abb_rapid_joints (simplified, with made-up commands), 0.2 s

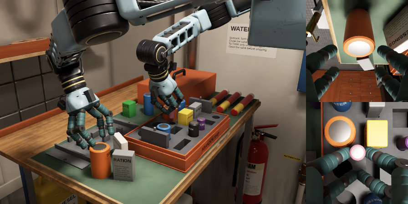R joints 67 -4 -102 74 -113 100 83, 379 0 1026, -1 -44 -90, -100 -1 1, 14, tips 18 -14 131, 19 16 131, -19 6 128, -19 -6 127. L joints 71 45 -98 74 -84 88 -60, 428 287 1027, -44 -2 -90, 3 -100 0, 54, tips 18 35 130, 19 -35 131, -19 -35 131, -19 36 131. Torso joints 939. Base. Camera -77 761 1382, 53 -77 -36, -83 -56 -1
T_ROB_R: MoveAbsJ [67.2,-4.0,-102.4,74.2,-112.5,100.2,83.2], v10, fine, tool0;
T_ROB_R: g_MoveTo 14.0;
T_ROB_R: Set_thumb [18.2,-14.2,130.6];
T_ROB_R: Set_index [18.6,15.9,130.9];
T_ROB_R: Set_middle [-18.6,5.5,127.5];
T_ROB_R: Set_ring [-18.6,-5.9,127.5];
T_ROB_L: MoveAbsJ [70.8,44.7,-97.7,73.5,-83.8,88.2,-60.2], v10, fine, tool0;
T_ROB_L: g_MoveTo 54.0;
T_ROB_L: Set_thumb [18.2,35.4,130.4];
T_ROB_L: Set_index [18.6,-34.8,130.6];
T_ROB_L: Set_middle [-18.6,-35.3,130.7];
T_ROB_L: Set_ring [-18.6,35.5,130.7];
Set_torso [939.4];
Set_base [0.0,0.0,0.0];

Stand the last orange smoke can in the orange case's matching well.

T_ROB_R: MoveAbsJ [67.2,-3.9,-102.4,74.4,-112.5,100.2,83.3], v10, fine, tool0;
T_ROB_R: g_MoveTo 0.0;
T_ROB_R: Set_thumb [18.2,-1.8,126.0];
T_ROB_R: Set_index [18.6,-4.9,121.9];
T_ROB_R: Set_middle [-18.6,-3.7,122.8];
T_ROB_R: Set_ring [-18.6,4.2,122.6];
T_ROB_L: g_MoveTo 54.5;
T_ROB_L: Set_thumb [18.2,35.6,130.5];
T_ROB_L: Set_index [18.6,-35.2,130.7];
T_ROB_L: Set_middle [-18.6,-35.6,130.7];
T_ROB_L: Set_ring [-18.6,35.8,130.8];
Set_base [-0.1,0.1,0.0];
